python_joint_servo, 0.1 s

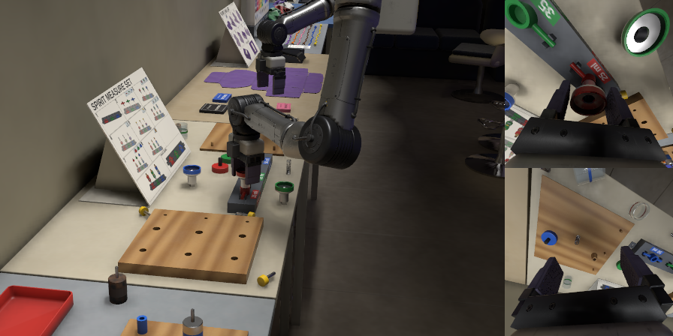R joints 0 70 -36 124 52 -74 10, 297 -379 188, 0 0 -100, -58 81 0, 94. L joints 3 25 -48 110 20 -93 91, 294 125 81, 0 -1 -100, -64 77 0, 57. Torso joints 605. Base. Camera 57 1659 701, 13 -92 -36, -99 -15 2
right.servo_j([-0.005, 1.230, -0.630, 2.158, 0.910, -1.289, 0.178])
right.gripper.move(0.094)
left.servo_j([0.060, 0.443, -0.838, 1.925, 0.343, -1.618, 1.594])
left.gripper.move(0.057)
torso.move(0.605)
base.move(0.000, 0.000, 0.000)

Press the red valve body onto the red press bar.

left.servo_j([0.064, 0.448, -0.828, 1.975, 0.352, -1.666, 1.602])
